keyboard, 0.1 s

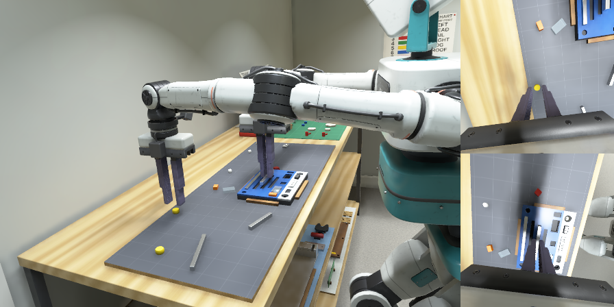R 74 353 905, 0 100 0, 91 0 -42, 8. L -170 360 790, 0 100 0, 91 0 -42, 26. Base. Camera 408, -3 31 95, 100 8 0

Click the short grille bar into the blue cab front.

R> x8
